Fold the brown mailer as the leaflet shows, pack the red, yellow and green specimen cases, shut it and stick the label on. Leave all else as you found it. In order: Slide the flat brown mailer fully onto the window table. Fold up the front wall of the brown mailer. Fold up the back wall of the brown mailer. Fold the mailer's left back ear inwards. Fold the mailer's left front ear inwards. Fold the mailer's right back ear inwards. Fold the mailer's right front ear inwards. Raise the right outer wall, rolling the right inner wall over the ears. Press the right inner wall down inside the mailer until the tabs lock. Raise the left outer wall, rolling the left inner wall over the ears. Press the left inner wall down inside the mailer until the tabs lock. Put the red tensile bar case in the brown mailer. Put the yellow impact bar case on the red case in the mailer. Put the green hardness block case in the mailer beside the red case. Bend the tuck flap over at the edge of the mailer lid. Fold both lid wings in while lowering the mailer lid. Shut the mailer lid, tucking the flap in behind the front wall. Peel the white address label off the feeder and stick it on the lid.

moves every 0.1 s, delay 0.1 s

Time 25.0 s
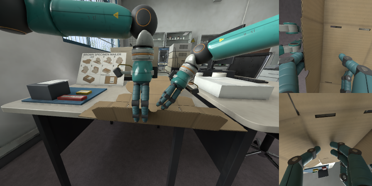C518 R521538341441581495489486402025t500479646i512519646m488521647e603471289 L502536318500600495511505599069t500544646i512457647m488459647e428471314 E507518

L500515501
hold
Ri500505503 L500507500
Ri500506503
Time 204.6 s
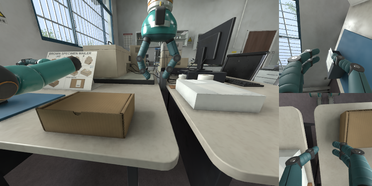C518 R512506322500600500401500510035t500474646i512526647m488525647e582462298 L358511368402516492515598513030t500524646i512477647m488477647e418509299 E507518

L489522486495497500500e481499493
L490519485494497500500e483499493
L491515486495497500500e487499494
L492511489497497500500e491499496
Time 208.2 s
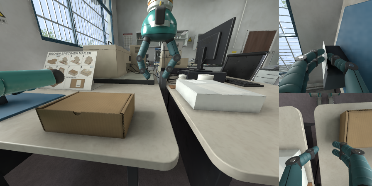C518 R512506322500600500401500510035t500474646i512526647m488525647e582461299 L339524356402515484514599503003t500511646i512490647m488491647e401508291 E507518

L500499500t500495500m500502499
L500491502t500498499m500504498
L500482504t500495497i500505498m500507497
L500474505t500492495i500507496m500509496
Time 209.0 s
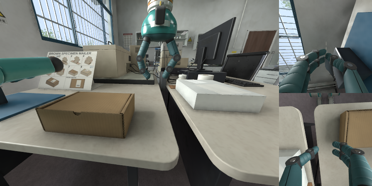C518 R512506322500600500401500510035t500474646i512526647m488525647e582461299 L339510358402515484514599503000t500508645i512494646m488495646e400502293 E507518

hold
hold
hold
L507499503500510502500
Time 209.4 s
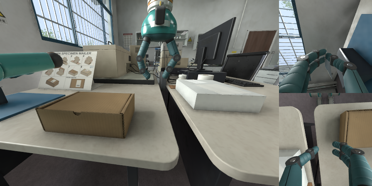C518 R512506322500600500401500510035t500474646i512526647m488525647e582461298 L339505359402515484514599503000t500508645i512495646m488495646e399500294 E507518

L513499504501520503500
L517499503502525503500e468516461
L522498504501529504500e467510459
L527498505500531505500e468506459
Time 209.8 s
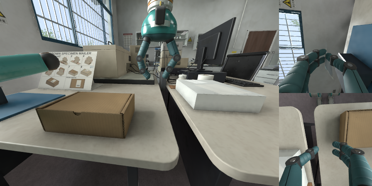C518 R512506322500600500401500510035t500474646i512526647m488525647e582462298 L346504362402510515510599500000t500508645i512495646m488495646e390506283 E507518

L530498505500531504500e471501460
L532497504500531504500e473494462
L534497502499531504500e474488463
L537500500498531504500e475484465
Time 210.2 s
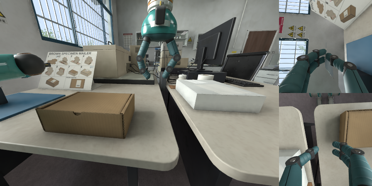C518 R512506322500600500401500510035t500474646i512526647m488525647e582461298 L358503364416505553504600497000t500508645i512495646m488495646e377506265 E507518

L540500499498531504500e476479468
L542500497497531503500
L543499494496531503500
L544500491496531502500
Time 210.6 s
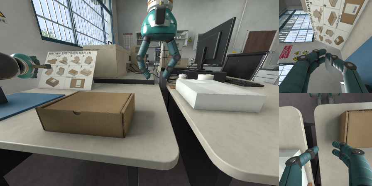C518 R512506322500600500401500510035t500474646i512526647m488525647e582461299 L380503364455504589494600492000t500508645i512495646m488495646e367497251 E507518

L545501489495531501500e486467477
L546502487495531501500e489467481
L547502485495531500500
L546502482494530499500
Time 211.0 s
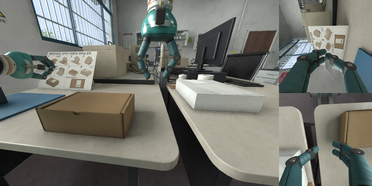C518 R512506322500600500401500510035t500474646i512526647m488525647e582462298 L401504359500511599487599489000t500508645i512495646m488495646e361484241 E507518

L545502479493530498500
L544502476493529496500
L542502475492528495500
L542502474492527495500
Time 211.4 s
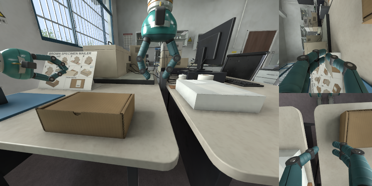C518 R512506322500600500401500510035t500474646i512526647m488525647e582462298 L423506348543521588486598484000t500508645i512495646m488495646e359477236 E507518

L541502472492527494500
L540502469491527492500
L539501467491526491500e501503508
L537499467491525490500e502508511
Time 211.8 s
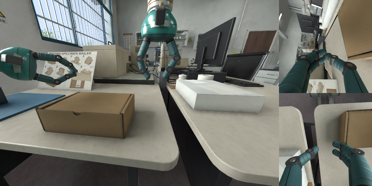C518 R512506322500600500401500510035t500474646i512526647m488525647e582462298 L441507335576525560488596476000t500508645i512495646m488495646e359473237 E507518

L534499467490524489500
L531499467489522488500
L530499468489521488500
L524499475492517490500
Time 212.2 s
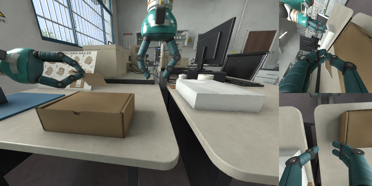C518 R512506322500600500401500510035t500474646i512526647m488525647e582461299 L456506319595517527494593464000t500508645i512495646m488495646e360476243 E507518

L512499488496508495500t500490496i500507497m500506498
L502500497
hold
L500500500500500500500
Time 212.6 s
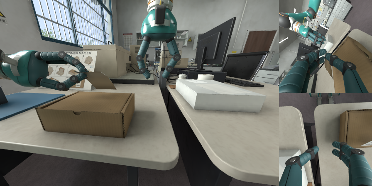C518 R512506322500600500401500510035t500474646i512526647m488525647e582461299 L461506314598511516496591460000t500508645i512494646m488495647e361480246 E507518

Rt500501500i500498500m500499500 L501503501
Rt500505499i500496499m500496499 L503508504500500502500
Rt500503500m500497500 L503511504499499503500
Rt500503499i500497499 L501511500497499502500
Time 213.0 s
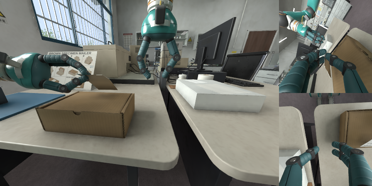C518 R512506322500600500401500510031t500476645i512524647m488524646e582461299 L462508315598513516494591460000t500508645i512494646m488495647e362480248 E507518

R490502502t500507498i500494499m500495499 L500511496493500502500
R470505507t500501500i500499500m500499500 L499511494488500502500
R454507510t500505499i500497499m500496499 L499510494483500502500
R448507511t500499501i500500501m500499500 L499510495480500502500
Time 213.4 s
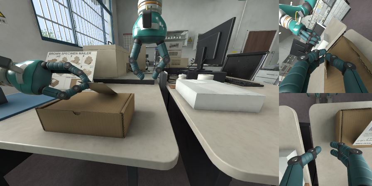C518 R506507323500600500401500510023t500480644i512520646m488520646e576462300 L462512313597517515492586450000t500508645i512494646m488495647e362478249 E507518

R449508512t500504499i500496499m500496499 L500510496479500502500
R450508511t500498501i500501501m500501501 L500510499478500502500
R455511510m500501501e452499497 L500510501477500502500
R465516508i500502501 L500510503477500503500
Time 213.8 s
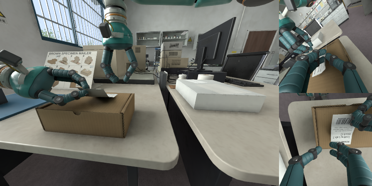C518 R481511328500600499401500510021t500481645i512519646m488519646e552463302 L462518312597524507490562422000t500508645i512494646m488495647e363473254 E507518

R478517505 L501508503482501502500
R491509502 L501504502491500501500
hold
hold
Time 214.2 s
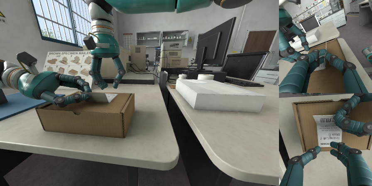C518 R473516330500600499401500510024t500479645i512520647m488520647e541464300 L462520312596528501489544411000t500508645i512494646m488495647e364473258 E507518

hold
hold
hold
R499500500
hold
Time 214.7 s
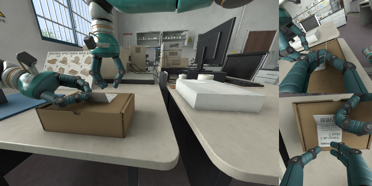C518 R473516330500600500401500510024t500479645i512520647m488520647e541464300 L462520312596528502489544411000t500507645i512494646m488495647e364473258 E507518

hold
L500500500
hold
R500501500
R500508500
R500517499
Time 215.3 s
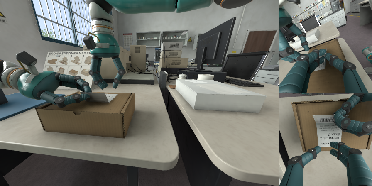C518 R472516330500600500401500510024t500479645i512520647m488520647e541464300 L462520312596528502489544411000t500507645i512494646m488495647e364473258 E507518

R500519499
R500517499
R500515500
R501519500
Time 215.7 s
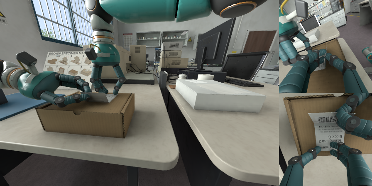C518 R472522330500600500401500510023t500479645i512519646m488519646e541468300 L462520312596528502489544411000t500507645i512494646m488495647e364473258 E507518

R501520500
Rt500499501
Rt500504500i500497500m500498500
Rt500509498i500494499m500494499
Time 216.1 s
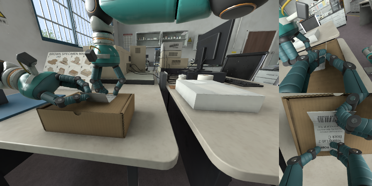C518 R472523330499600501401499510023t500479644i512519646m488519645e541468300 L462520313596528502489544411000t500507645i512494646m488494647e364473259 E507518

Rt500512497i500491498m500492498 Lt500493497i500506498
Ri500492498 L500499502t500497499i500502499m500502499
L499497502t500501500i500499500m500499500
L499496501t500502500i500498500m500498500
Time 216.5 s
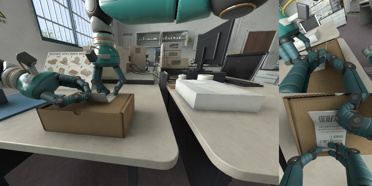C518 R472523330500600501401500511016t500481643i512514644m488514644e541468300 L462520313596528502489544411000t500507645i512494646m488494647e364473259 E507518

Rt500505500i500501501m500501501 L500495501t500503500i500497500m500496500
Rt500501501i500504502m500504502 L499494500t500504499i500495500m500495500
Rt500499502i500506503m500505503 L499493500t500511499i500489500m500488500
Rt500497503m500506503 L496493499t500512498i500489500m500489499
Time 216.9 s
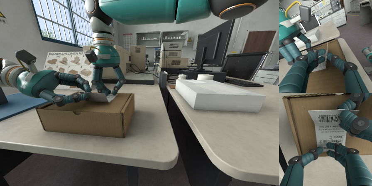C518 R473523330501600501401501511008t500485642i512510643m488511643e541468300 L461519313596528502489544411004t500513646i512492646m488491647e364471258 E507518

Rt500496503i500507503m500507503 L492492498t500511498i500491500
Ri500507503 L489492497t500507498
Rt500494503i500507503m500507503 L487492496m500498500
L486492495t500501499
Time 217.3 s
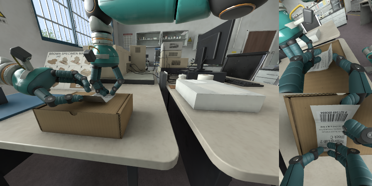C518 R471523330499600500401499510008t500487641i512512643m488512643e541469300 L459518313596528503490545411027t500526645i512481646m488481646e363469257 E507518

Rt500493504 L485491495
L479490495t500498499
Rt500495503i500502503m500502502 L475489495t500497499
L481495499t500495500
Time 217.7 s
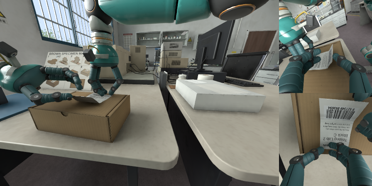C518 R471523330498600500401498510011t500488642i512516644m488516644e541469300 L453515311596527502489545411029t500527645i512480646m488480646e363461255 E507518

Lt500496501
Rt500494503i500502502m500502502 L500501502t500497501
hold
R506516502t500493503i500503502m500503502 L499499502
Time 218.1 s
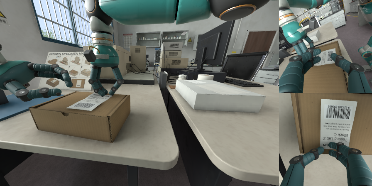C518 R471523330498600500401498510011t500488642i512516644m488516644e541469300 L448513310596528502489544411025t500522645i512480646m488480646e364455255 E507518

R506509502t500491503i500505502m500505502 L489487503503501500500
R505501503t500487504i500509503m500509503 L477474504507501499500
R504492503t500486503i500511502m500511502 L468476504515502498500
R501485499t500488502i500510502m500510502 L461487504523502497500
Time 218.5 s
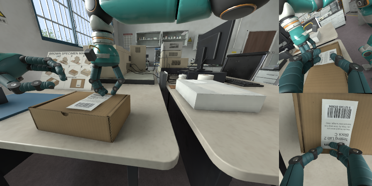C518 R472523330499600500400499510017t500484643i512518644m488518645e542468300 L445509310596527502488547413024t500521646i512480646m488480646e368443256 E507518

R489487487500503499500t500494500e493490498 L456495502527503496500
R477496476500506499500i500502500m500502500e485494496 L455498501528504496500
R477505475500506500500 L456499502528504496500
R484510481500504500500 L459499502526503496500
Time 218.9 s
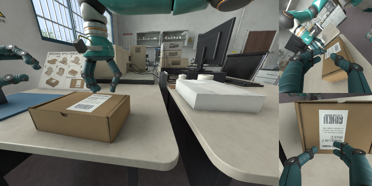C518 R469518326500600500401500513040t500471645i512528647m488528647e538465299 L427503312598521506488574434024t500521646i512480646m488480646e370438255 E507518

R491514490500502500500 L475499501517502498500
R497517497 L492501500
R500512500 L500501500
R502508500
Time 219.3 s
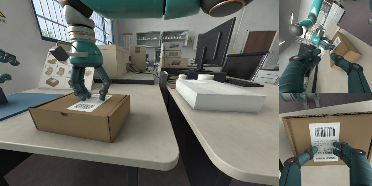C518 R463523319500600500402500519039t500471645i512527646m488527646e535468298 L413503312599515508490591461024t500521646i512480646m488480646e368443255 E507518

R502499500t500500501i500501501m500502501
R501488498
R498485487m500501501
R495492475
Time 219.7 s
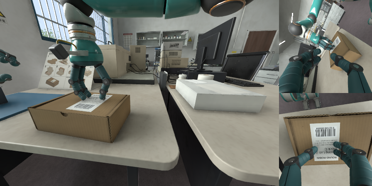C518 R463522319500600500402500519041t500471645i512528646m488528646e535467298 L413503312599514508490591461024t500521646i512480646m488480646e368443254 E507518

R495503478m500499500
R497511487
R499515495e501506500
R500515499e501505500
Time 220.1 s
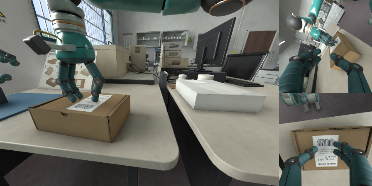C518 R462520311500600500402500519041t500471646i512528647m488529647e535468299 L413503312599515508490591461024t500521646i512480646m488480646e368443255 E507518

R500510500
hold
Rm500501501
hold
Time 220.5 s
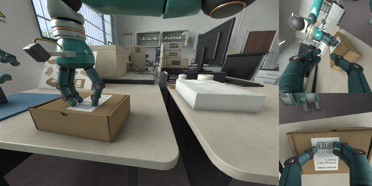C518 R461523310500600501402500519040t500471646i512528646m488527646e535469299 L413503312599515508490591461024t500521646i512480646m488480646e368443255 E507518

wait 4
Rt500501500 L499500501
hold
Rm500502502
L500501501
R501507500t500497500i500505501m500506502 Lt500503500i500496500m500496500
R501492500t500487499i500515500m500516501 Lt500512500i500488500m500488500
R502474500t500475499i500527499m500528500 Lt500520500i500480500m500480500
R509463496t500477500i500524499m500525499 Lt500524500i500475500m500475500
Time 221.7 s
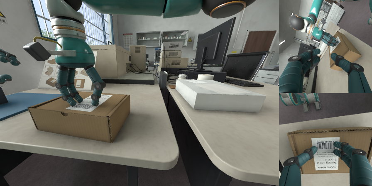C518 R461522310500600500402500519048t500467645i512532647m488532647e536468299 L413503312599515508490591460031t500525646i512477647m488477646e368443255 E507518

R521466490t500486500i500514500m500514499
R533475485i500504500m500504499 Lm500489500
R542482482m500499500e543486506
R546485480e548479503
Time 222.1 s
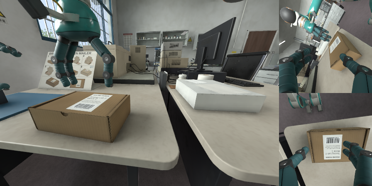C518 R470508306500600500402500518091t500446645i512554647m488554647e544462301 L413503312599514508490591461077t500547646i512453647m488453647e368443255 E507518

R547486478e548483500 Lt500501500
R547486478
R547487479
R547486479e546484491
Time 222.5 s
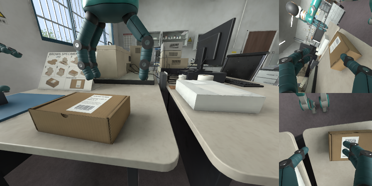C518 R488503298500600501402500518091t500446645i512553647m488553647e565456301 L413504312599514508490591461079t500549646i512452647m488452647e367444254 E507518

R544486480499500500500e546478487
R528491486
R510497495
hold
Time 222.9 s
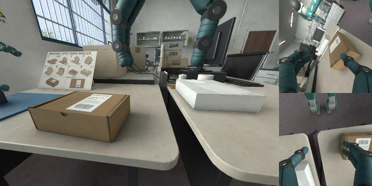C518 R508496290499600501402499518091t500446645i512553647m488553647e582449297 L413503312599515508490591461080t500549646i512452647m488452647e367443255 E507518

hold
L500500500
hold
hold
L500500499
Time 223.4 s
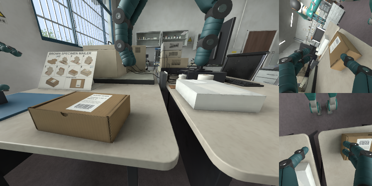C518 R509496289500600500402500518091t500446645i512553647m488553647e582449297 L413503312599515508490591460080t500549646i512452647m488452647e367443255 E507518

hold
hold
hold
hold
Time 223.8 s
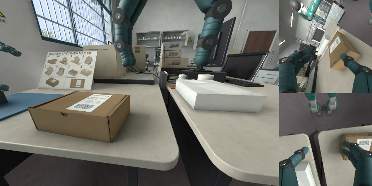C518 R508496289500600500402500518091t500446645i512553647m488553647e582449297 L413503312599515508490591460080t500549646i512452647m488452647e368443255 E507518

hold
hold
hold
hold
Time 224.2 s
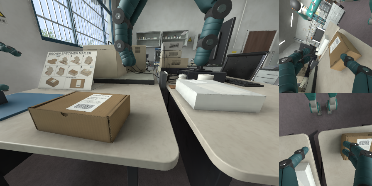C518 R508496289500600500402500518091t500446645i512553647m488553647e582449297 L413503312599515508490591460080t500549646i512452647m488452647e368443255 E507518

hold
hold
hold
hold
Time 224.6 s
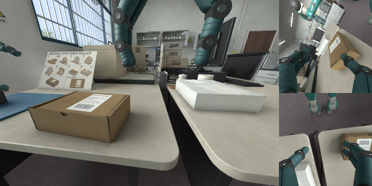C518 R508496289500600500402500518091t500446645i512553647m488553647e582449297 L413503312599515508490591460080t500549646i512452647m488452647e368443255 E507518

done
